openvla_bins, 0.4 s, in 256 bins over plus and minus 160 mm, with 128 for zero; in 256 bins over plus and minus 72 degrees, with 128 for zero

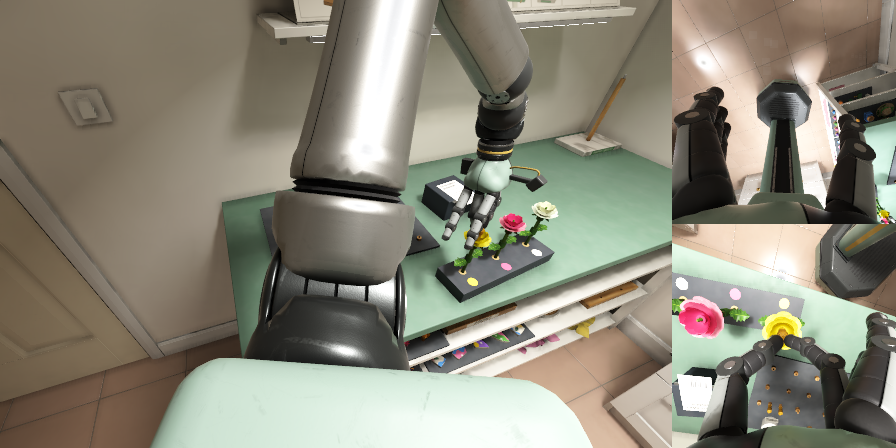R 306 -1 641, 9 86 50, -76 38 -53, 0, tips 0 -10 144, 23 92 137, 0 8 145, -23 95 135. L -434 293 136, 0 76 65, 7 -65 76, 126, tips 0 76 145, 23 -74 147, 0 -74 147, -23 -74 147. Base. Head -86 41. Camera 605, 0 -76 -65

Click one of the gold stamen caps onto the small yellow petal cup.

123 116 122 128 128 128 6 128 126 130 128 136 122 128 133 131 128 133 124 128 128 128 128 128 128 255 128 128 128 128 128 128 128 128 128 128 128 128 128 128 128 128 128
